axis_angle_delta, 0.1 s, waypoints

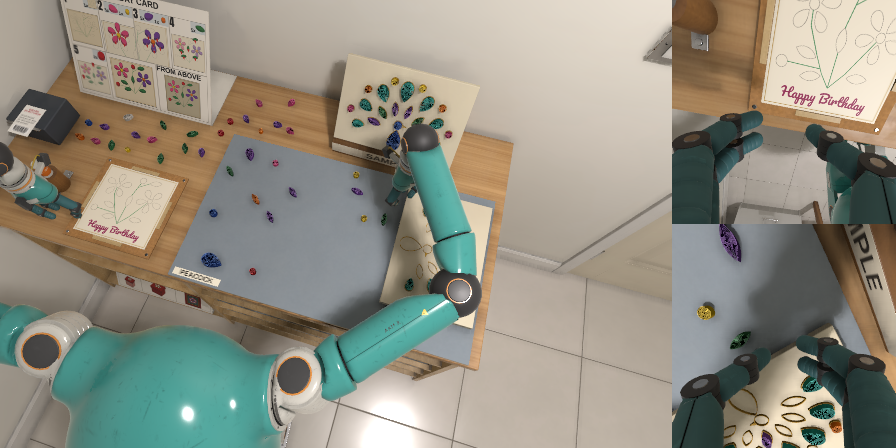R 574 -395 868, 0 1 -100, 79 -61 0, 24, tips 0 -21 146, 12 19 146, -12 20 147. L 393 384 912, 1 0 -100, 0 -100 0, 40, tips 0 29 145, 12 -28 147, -12 -28 147. Base. Camera 65 -296 1812, 40 5 -92, 14 -99 1

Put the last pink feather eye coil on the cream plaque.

right position: 0.6 3.6 0.0; rotation: 0.55 0.06 0.83 0.3; gripper: 2.4; thumb: 0.0 0.1 0.0; index: 0.0 0.1 0.0; middle: 0.0 0.0 0.0
left position: 0.0 0.0 -0.1; rotation: -0.29 0.96 0.02 0.5; gripper: 4.0; thumb: 0.0 0.0 0.0; index: 0.0 0.0 0.0; middle: 0.0 0.0 0.0
base: 0.0 0.0 0.0
